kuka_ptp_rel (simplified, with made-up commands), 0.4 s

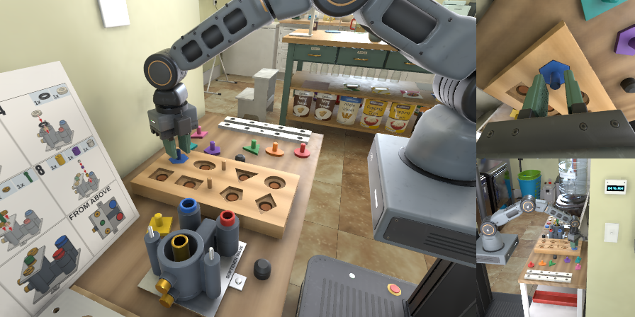R joints -13 56 67 0 58 39, 626 130 65, -1 0 -100, -44 -90 0, 26. Torso joints 511. Base. Camera 302 573 380, 30 -79 -54, -93 -36 2

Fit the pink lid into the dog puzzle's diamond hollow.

PTP_REL {A1 4.94, A2 -2.27, A3 -1.69, A4 -0.09, A5 3.88, A6 -9.52}
